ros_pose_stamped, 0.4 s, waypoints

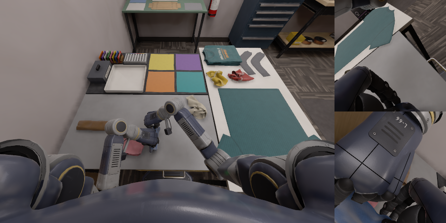R 349 83 907, 0 0 -100, -1 100 0, 0, tips 14 36 124, 25 50 125, 4 50 125, -10 43 56, -22 42 50. L 253 84 905, 0 0 -100, 0 100 0, 0, tips 15 -36 125, 24 -51 125, 7 -51 126, -10 -43 56, -22 -41 51. Base. Head 0 60. Camera 98 1 1530, 50 0 -87, 0 -100 0
right_pose: {position: {x: 0.3493, y: 0.0831, z: 0.9065}, orientation: {x: 0.003, y: -1.000, z: 0.000, w: 0.000}}
right_gripper: {position: 0.0000}
right_thumb: {thumb_x: 0.0139, thumb_y: 0.0365, thumb_z: 0.1242}
right_index: {index_x: 0.0249, index_y: 0.0504, index_z: 0.1255}
right_middle: {middle_x: 0.0039, middle_y: 0.0498, middle_z: 0.1251}
right_ring: {ring_x: -0.0100, ring_y: 0.0430, ring_z: 0.0557}
right_little: {little_x: -0.0219, little_y: 0.0417, little_z: 0.0505}
left_pose: {position: {x: 0.2531, y: 0.0837, z: 0.9051}, orientation: {x: 0.000, y: 1.000, z: -0.002, w: 0.001}}
left_gripper: {position: 0.0000}
left_thumb: {thumb_x: 0.0152, thumb_y: -0.0358, thumb_z: 0.1252}
left_index: {index_x: 0.0243, index_y: -0.0506, index_z: 0.1255}
left_middle: {middle_x: 0.0069, middle_y: -0.0508, middle_z: 0.1259}
left_ring: {ring_x: -0.0100, ring_y: -0.0429, ring_z: 0.0558}
left_little: {little_x: -0.0217, little_y: -0.0414, little_z: 0.0510}
base: {forward: 0.0000, left: 0.0000, turn_left: 0.000}
head: {pan: 0.002, tilt: 1.048}

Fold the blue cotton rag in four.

right_pose: {position: {x: 0.3501, y: 0.0601, z: 0.8901}, orientation: {x: 0.003, y: -1.000, z: 0.000, w: 0.000}}
right_thumb: {thumb_x: 0.0179, thumb_y: 0.0625, thumb_z: 0.1129}
right_index: {index_x: 0.0204, index_y: 0.0376, index_z: 0.1196}
right_middle: {middle_x: 0.0051, middle_y: 0.0376, middle_z: 0.1180}
right_ring: {ring_x: -0.0102, ring_y: 0.0433, ring_z: 0.0556}
right_little: {little_x: -0.0215, little_y: 0.0417, little_z: 0.0504}
left_pose: {position: {x: 0.2532, y: 0.0607, z: 0.8891}, orientation: {x: 0.001, y: 1.000, z: -0.002, w: 0.002}}
left_thumb: {thumb_x: 0.0180, thumb_y: -0.0645, thumb_z: 0.1130}
left_index: {index_x: 0.0200, index_y: -0.0374, index_z: 0.1194}
left_middle: {middle_x: 0.0047, middle_y: -0.0367, middle_z: 0.1178}
left_ring: {ring_x: -0.0102, ring_y: -0.0426, ring_z: 0.0561}
left_little: {little_x: -0.0213, little_y: -0.0414, little_z: 0.0514}
head: {pan: 0.004, tilt: 1.047}
